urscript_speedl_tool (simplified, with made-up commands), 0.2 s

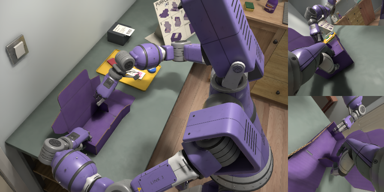R -121 909 761, -31 94 15, -46 -1 -89, 15, tips 17 26 106, 17 68 108, 6 44 74, -10 40 66. L -172 948 548, 7 97 22, -46 23 -86, 3, tips 16 -42 121, 23 -60 126, 5 -60 125, -10 -42 53. Base. Camera 994, 6 75 66, 100 -8 0

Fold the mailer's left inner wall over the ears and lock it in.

right: speedl(in_tool([-0.005, -0.005, 0.006, 0.02, -0.01, -0.04]), a=5)
right: rq_move(215)
right: set_thumb([0.000, 0.000, 0.000])
right: set_index([0.000, 0.000, 0.000])
right: set_middle([0.000, 0.000, 0.000])
right: set_ring([0.000, 0.000, 0.000])
left: speedl(in_tool([0.000, 0.000, 0.000, 0.00, 0.00, 0.00]), a=5)
left: rq_move(255)
left: set_thumb([0.000, 0.000, 0.000])
left: set_index([0.000, 0.000, 0.000])
left: set_middle([0.000, 0.000, 0.000])
left: set_ring([0.000, 0.000, 0.000])
set_base([0.000, 0.000, 0.00])
